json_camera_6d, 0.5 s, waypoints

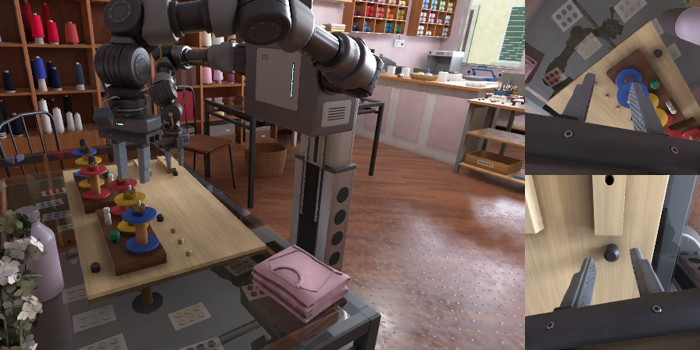R -349 -44 1439, -4 93 36, 70 -23 67, 42. L -256 -2 719, -4 93 36, -93 -16 32, 42. Base. Camera 548, 4 -93 -36
{"right": {"position": [-0.349, -0.044, 1.439], "rotation": [-0.708, -0.281, 0.648, 0.705, -0.229, 0.671], "gripper": 0.042}, "left": {"position": [-0.256, -0.002, 0.719], "rotation": [-0.354, 0.322, -0.878, -0.934, -0.163, 0.317], "gripper": 0.042}, "base": [0.000, 0.000, 0.000]}

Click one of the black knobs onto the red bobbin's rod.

{"right": {"position": [-0.348, -0.037, 1.419], "rotation": [-0.743, -0.268, 0.613, 0.668, -0.244, 0.703], "gripper": 0.042}, "left": {"position": [-0.220, 0.005, 0.705], "rotation": [-0.300, 0.329, -0.895, -0.953, -0.144, 0.266], "gripper": 0.042}, "base": [0.008, 0.000, -0.070]}
